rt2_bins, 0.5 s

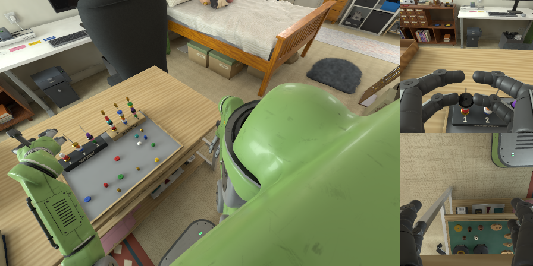R 286 -449 -5, 0 0 -100, 1 100 0, 126, tips 18 -74 147, 18 74 147, -18 74 147, -18 -74 147. L 703 91 195, 91 -1 -41, -1 -100 0, 9, tips 18 15 129, 18 -10 129, -18 -17 131, -18 17 130. Base. Camera 82 -55 668, 40 -44 -81, -74 -68 0

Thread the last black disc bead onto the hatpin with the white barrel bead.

0 128 128 128 128 128 128 0 128 128 128 128 128 128 128 128 128 128 128 128 149 127 125 128 128 128 236 128 128 128 128 128 128 128 128 128 128 128 128 128 128 128
